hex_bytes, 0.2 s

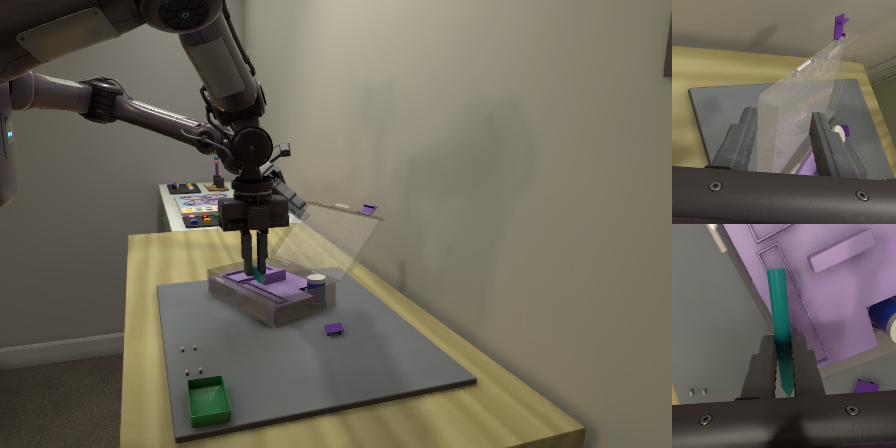R -137 280 879, 0 100 0, 93 0 38, 12. L -73 227 1135, 72 48 -50, -12 -62 -77, 42. Base. Camera 375, 0 22 97, 100 -1 0

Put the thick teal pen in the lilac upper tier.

8828828218087FA51BEA68008008008008008009D9800800800
